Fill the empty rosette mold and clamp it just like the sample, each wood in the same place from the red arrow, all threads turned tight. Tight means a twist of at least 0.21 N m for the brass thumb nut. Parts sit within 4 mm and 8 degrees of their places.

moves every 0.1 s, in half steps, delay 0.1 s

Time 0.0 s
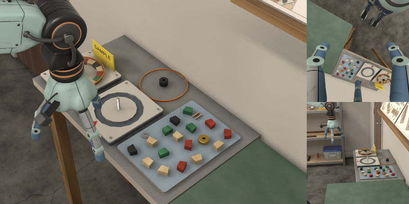C544 R458672398500600500440500580142t500418647i571541647m429541647e384594358

hold
B502503500
B507510500
B513518500
B517524500
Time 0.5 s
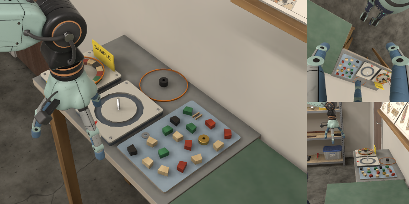C544 R458672401500600500440500580142t500418647i571541647m429541647e383594360

B518527500
B517525500
B513518500
B506508500
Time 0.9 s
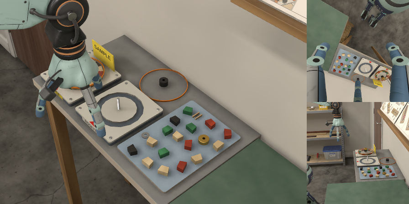C544 R458672415500600500440500580142t500418647i571541647m429541647e383594373

B506504500
B515507500
B528514500
B541521500
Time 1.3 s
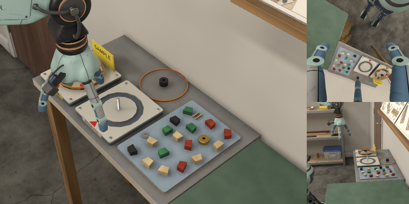C544 R459672419500600500440500580142t500418647i571541647m429541647e384594379

B548525500
B550526499
B546524499
B538520500
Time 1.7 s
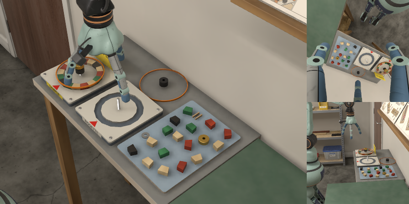C544 R470672441500600500440500580142t500418647i571541647m429541647e394594398

B527514500
B513506500
hold
hold
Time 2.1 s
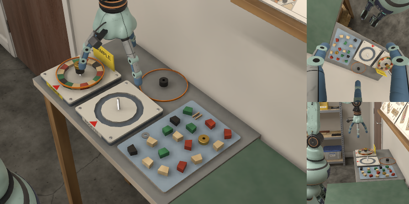C544 R475672452500600499440500580142t500418647i571541647m429541647e400594411

hold
hold
hold
hold
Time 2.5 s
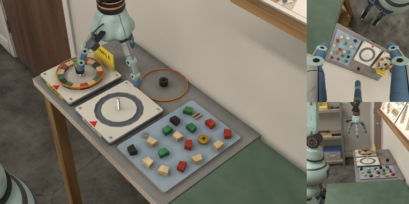C544 R475672451500600500440500580142t500418647i571541647m429541647e399594410

hold
hold
hold
R506506500500502500500t500508500i493496500m507496500
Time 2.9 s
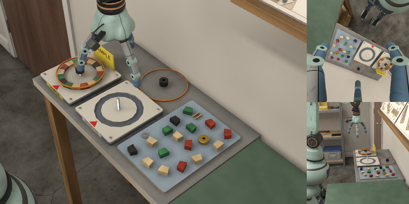C544 R475672451500600500440500580142t500418647i571541647m429541647e400594411

R511516497500504500500t500512500i490494500m510494500
R521528496500508500500t500511500i490495500m510495500
R531538497500514500500t500508499i491495499m509495499
R540550497500518500500t500506500i491495500m509495500
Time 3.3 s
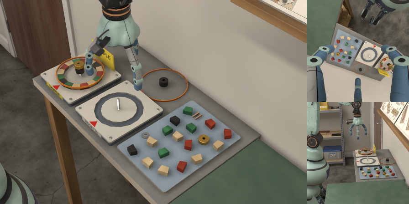C544 R478676450500600500444500583123t500430647i560535647m440535647e402594412

R548560494500520500500t500505500i491494500m509494500
R554570494500522500500t500506500i490494500m510494500
R558576493501524499500t500507500i490494500m510494500
R561582493500524497500t500508500i490494500m510494500
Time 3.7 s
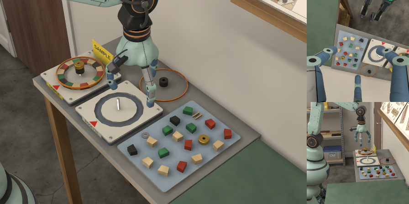C544 R489690449499600500457500591101t500438647i549528647m451528647e413596417

R561584493499524499500t500508500i490494500m510494500
R559588494500524500500t500508500i490494500m510494500
R559590491501526499500t500508500i489494500m511494500
R559588491500526497500t500509500i489494500m511494500
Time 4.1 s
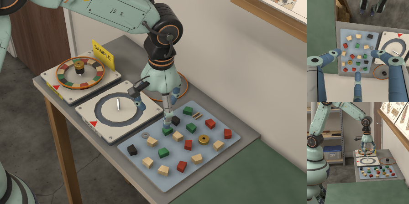C544 R502709448499600500475500597076t500448647i537521647m463521647e430602423

R559586491499526499500t500511500i489494500m511494500
R559584494500524497500t500512500i490494500m510494500
R558580495500524497500t500512500i495497500m505497500
R554570494501522499500t500512500i496498500m504498500
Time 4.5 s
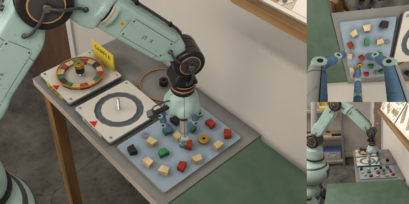C544 R515728446499600500494500600048t500461647i525514647m475514647e447612427

R549562493500520500500t500509500
R542554494499518499500t500503499i494496498m506496498
R535544496500514497500t500505500i499499500m501499500
R525530497501510499500t500503499i497498499m503498499
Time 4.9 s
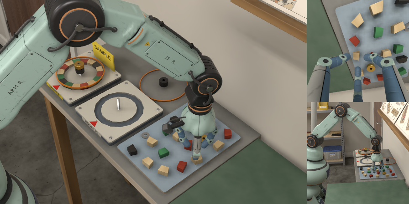C544 R525741445499600499509501600035t500471646i521512646m479512646e459623428

R514520497500506500500t500506499i495497498m506497498
Rt500501500i502501500m498501500
R500502500i503502501m497502501
Rt500499501
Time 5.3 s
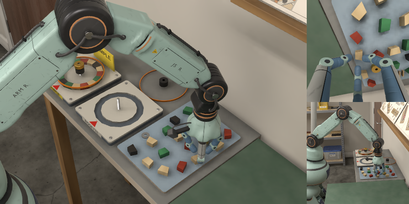C544 R528745444499600500512500599030t500475646i519511645m481511646e463627429

hold
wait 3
R501504504501502499500
R503506506501504499500
R503510503
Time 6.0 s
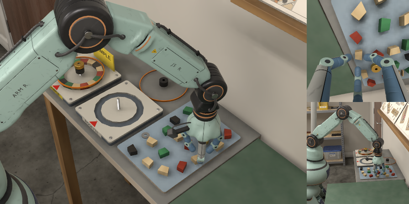C544 R528745445500600500513500599034t500474647i522512647m478512647e463627429

R501512501t500501500i499500500m501500500
R500516500t500504498i495497498m505497498
R500518500t500505500i496498500m504498500
R500514500t500503499i497498499m503498499
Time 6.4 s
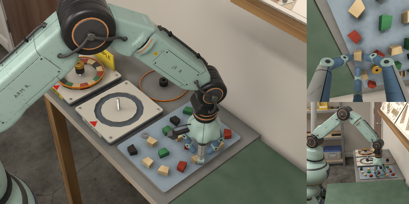C544 R529747445500600500514500599032t500476646i521512646m479512646e464629429

R500506500t500502501i499499501m501499501
Rt500502499i497498499m503498499
R500500500t500503501i497498501m503498501
Rt500501499i498499499m502499499
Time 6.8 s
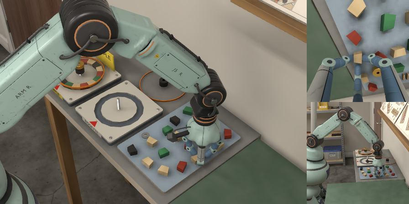C544 R529749445500600500514500599024t500479646i517510646m483510646e465630429

Rt500504498i495497497m505497497
Rt500504498i495496497
Rt500505499i495496498m504498499
Rm502499500
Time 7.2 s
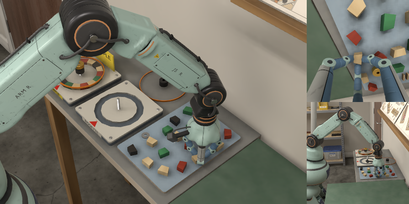C544 R529749445500600500514500599018t500481645i515510645m488507644e465630429

hold
Ri496494498m502499500
hold
R500498500
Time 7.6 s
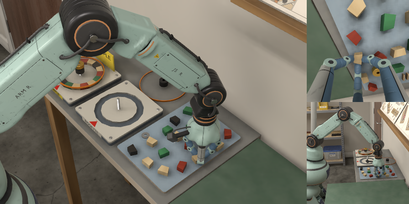C544 R529749445500600500514500599016t500481646i515510646m489506644e465630429

R500488500
R500476500
R500458500
R500442500
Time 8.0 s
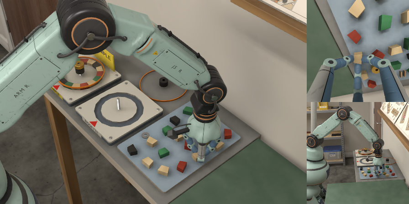C544 R529746445500600500514500599016t500481646i515510646m490506644e464628429

R500430500
R499428501
R489434511501498501500
R473442524501496501500t500505498i496493497m500500499
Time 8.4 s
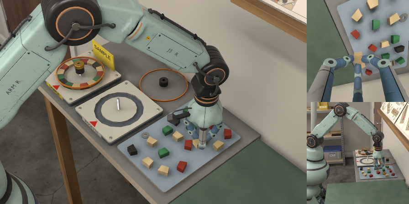C544 R528731445500600500514499599016t500481646i515510646m490506644e458622428

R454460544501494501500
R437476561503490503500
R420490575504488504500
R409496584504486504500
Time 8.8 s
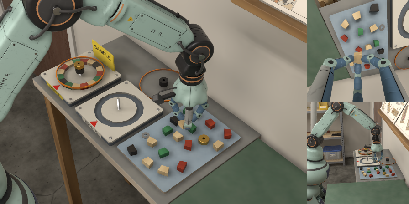C544 R517723456499600502508498600016t500481646i515509646m490506643e450615429

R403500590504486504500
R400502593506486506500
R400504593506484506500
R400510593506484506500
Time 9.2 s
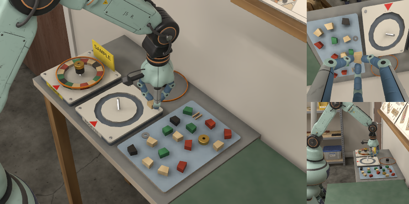C544 R495723476496600505497495600013t500483646i514507645m490506643e440610435

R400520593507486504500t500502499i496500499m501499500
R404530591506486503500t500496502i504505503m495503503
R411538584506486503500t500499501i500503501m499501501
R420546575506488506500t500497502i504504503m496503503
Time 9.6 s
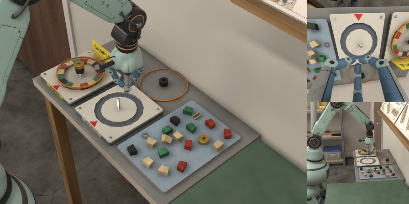C544 R474728496493599508486491599012t500484645i512506645m488507645e433609442

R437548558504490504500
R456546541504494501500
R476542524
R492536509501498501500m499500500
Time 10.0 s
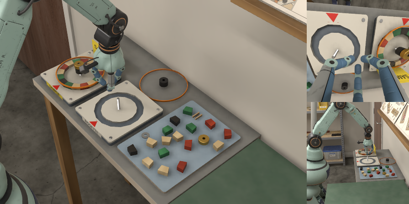C544 R461738507491599510480489597018t500483646i514509647m486509647e432613451

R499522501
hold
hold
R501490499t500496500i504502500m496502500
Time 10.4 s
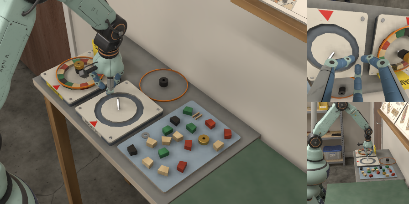C544 R461742508490599510480488597018t500483647i514509647m485509647e433616454

R506480497500496500500t500492500i508504500m493504500
R527468487500480497500
R552460473501462493500
R583458456500442492500i502501500
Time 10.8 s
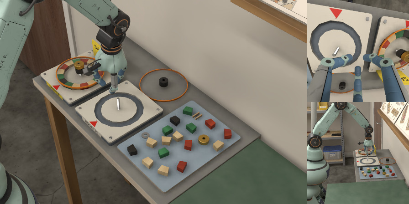C544 R465736506491599509469488594032t500476647i521512647m479512647e433614451

R604464446500428489500
R616482440500420489500
R618500437499416490500
R623518436497412489500
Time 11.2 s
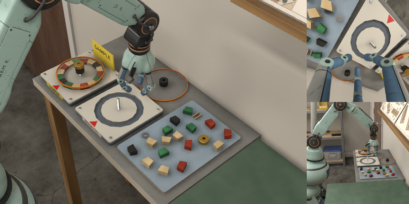C544 R488731494494600506424491564034t500475647i522513647m478513647e439614445

R623530436497412489500
R616538440497418492500
R600540447497428492500
R576540460496446493500
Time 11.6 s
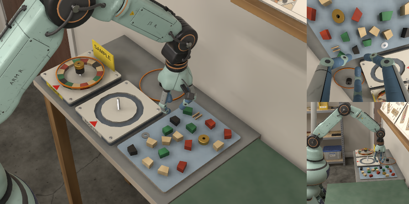C544 R513737480497600502400497507034t500475647i522513647m478513647e452623443

R548536474497466494500
R521528490500482497500
R506518497
R500510500
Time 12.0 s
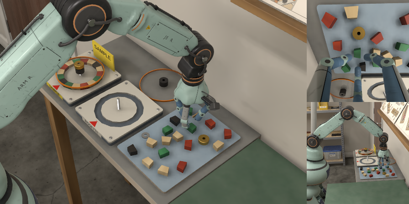C544 R522744476499600501401499484034t500475647i522513647m478513647e460630443

hold
hold
hold
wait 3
R501510501
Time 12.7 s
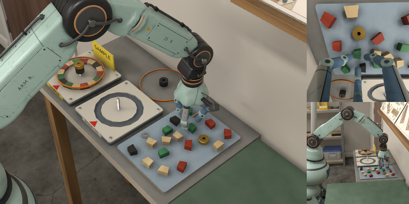C544 R522744475500600501401500484034t500475647i522513647m478513647e460631443

R501518501497502500500t500501500i499499500m501499500
R501522501t500504499i495497498m506497498
R500520500t500505500i496498500m504498500
R499512499t500503499i496498499m504498499
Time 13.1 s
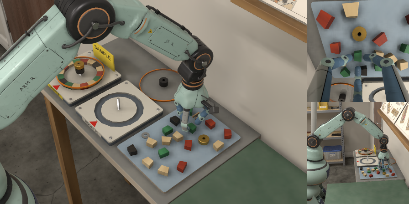C544 R523748476500600499401500485029t500477646i520511646m481511646e461633444

R499506499t500501501i499500501m500500501
R500502500t500502499i497498499m503498499
Rt500499500i501500500m499500500
Rt500503499i496498499m504497499
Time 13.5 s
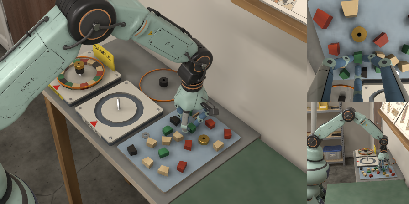C544 R523749476500600499401500485024t500480646i517510646m483510646e462634444

Rt500505498i494496497m506497497
hold
Rt500504499i495496498m504498498
hold
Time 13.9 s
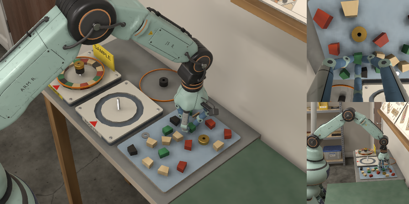C544 R523749476500600499401500485017t500481645i515510645m488507643e462634444

Ri497496498
Rt500504498i497495498
R500498500m501499500
R500490500
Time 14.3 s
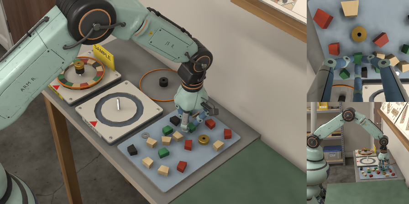C544 R523749476500600499401500485017t500481646i515510645m489506643e462634444

R500478500
R500464500
R497452503501504501500
R483448511501518501500
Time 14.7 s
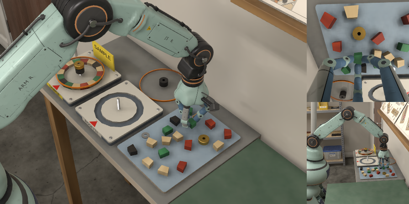C544 R523743476500600500401500486016t500481646i515510645m489506644e460631443

R465450521501534501500
R439462536503558503500
R420478550504578504500
R406490559506592506500i497494498
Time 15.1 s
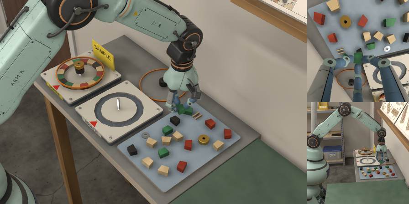C544 R513734482499600502402498519016t500481646i515510645m489506644e453624443

R399498563506600508500
R396506563504604510500
R396514563504604510500
R399522563504602513500
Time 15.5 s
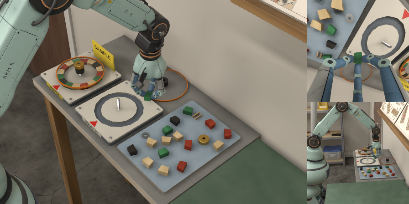C544 R490734495497600507441493581016t500481646i515509646m490506644e443617446

R404528560504596513500
R417530550503582511500
R435530540503566511500
R459524524503542508500
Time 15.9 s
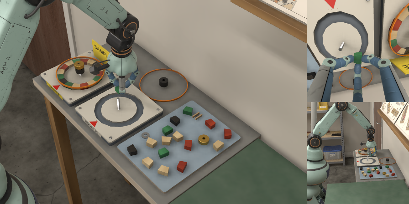C544 R471740508496599512504489599016t500481646i515509646m490506644e436616452

R482516510501518504500
R496506504501506501500
hold
R500500500
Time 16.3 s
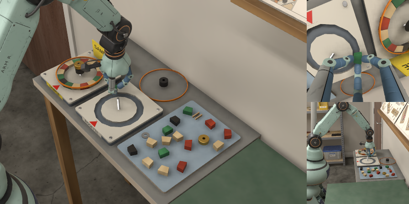C544 R467743510495599513519488598016t500481646i515509646m490506644e435617454

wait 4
R503504500
R503510500
R503514500
R500516500
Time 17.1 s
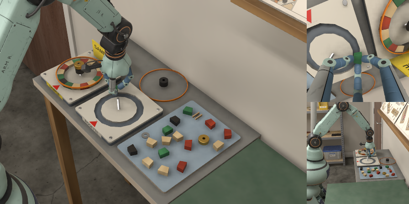C544 R467744510495599513518488598016t500481646i515509646m490506644e436618455

R500514500501502499500
R500510500
R499506496500500500500
R500504494
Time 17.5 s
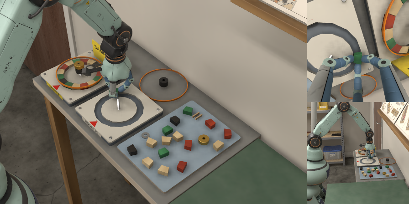C544 R467747510496599514519487597016t500481646i515509646m490506644e437619456

R499502499493500499500
R497502503484500496500t500504499i498496499
R497502506482500496500t500501500i499498500
R497502506483500494500t500499500i501500500m499501500
